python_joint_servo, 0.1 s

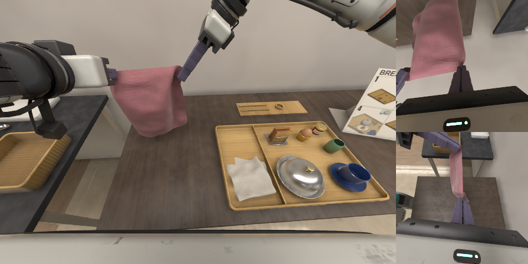R joints 105 22 -85 79 -62 72 -27, 518 43 1161, 5 57 -82, 100 -10 -1, 2. L joints 107 63 -86 144 -132 89 -96, 489 236 1180, 88 7 -47, -8 100 1, 3. Torso joints 399. Base. Head 0 52. Camera 145 0 1361, 62 0 -78, 0 -100 0
right.servo_j([1.834, 0.392, -1.487, 1.371, -1.088, 1.250, -0.472])
right.gripper.move(0.002)
left.servo_j([1.861, 1.108, -1.502, 2.513, -2.306, 1.555, -1.683])
left.gripper.move(0.003)
torso.move(0.399)
base.move(0.000, 0.000, 0.000)
head.move(0.000, 0.902)

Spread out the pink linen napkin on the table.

right.servo_j([1.834, 0.392, -1.487, 1.371, -1.088, 1.250, -0.473])
right.gripper.move(0.000)
left.gripper.move(0.006)
head.move(0.003, 0.901)
